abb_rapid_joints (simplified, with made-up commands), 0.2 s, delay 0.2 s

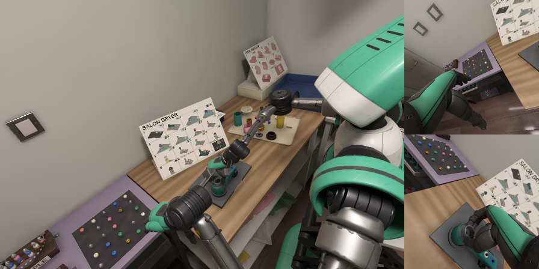R joints 94 11 -94 96 45 -79 83, 515 100 86, -1 0 -100, 99 12 -1, 24, tips 16 26 124, 24 65 125, 6 64 125, -10 43 56, -22 41 51. L joints 22 62 30 118 68 -101 12, 445 429 278, 0 0 -100, -100 0 0, 96, tips 15 12 123, 21 -106 124, 4 -106 125, -13 -107 122, -28 -104 102. Torso joints 184. Base. Camera 164 602 799, 49 -64 -59, -84 -52 -15
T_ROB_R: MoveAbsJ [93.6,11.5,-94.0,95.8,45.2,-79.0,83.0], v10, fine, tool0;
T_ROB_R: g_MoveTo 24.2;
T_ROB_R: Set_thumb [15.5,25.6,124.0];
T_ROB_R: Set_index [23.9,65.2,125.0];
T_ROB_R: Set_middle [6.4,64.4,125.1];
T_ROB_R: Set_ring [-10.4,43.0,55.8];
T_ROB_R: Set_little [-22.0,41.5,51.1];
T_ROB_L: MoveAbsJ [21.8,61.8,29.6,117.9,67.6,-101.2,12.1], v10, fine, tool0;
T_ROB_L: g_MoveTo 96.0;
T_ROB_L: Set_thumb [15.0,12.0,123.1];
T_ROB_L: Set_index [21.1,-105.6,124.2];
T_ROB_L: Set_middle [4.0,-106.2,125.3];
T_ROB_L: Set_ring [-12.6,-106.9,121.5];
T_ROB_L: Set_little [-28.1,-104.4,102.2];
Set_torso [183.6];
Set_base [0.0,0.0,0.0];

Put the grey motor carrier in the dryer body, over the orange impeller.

T_ROB_R: MoveAbsJ [93.5,11.5,-94.0,95.9,45.1,-79.0,83.0], v10, fine, tool0;
T_ROB_R: g_MoveTo 28.4;
T_ROB_R: Set_thumb [15.4,22.8,124.1];
T_ROB_R: Set_index [24.1,67.9,125.0];
T_ROB_R: Set_middle [6.4,67.2,125.2];
T_ROB_R: Set_ring [-10.6,43.3,55.6];
T_ROB_R: Set_little [-21.2,40.7,51.9];
Set_base [0.0,0.1,0.0];
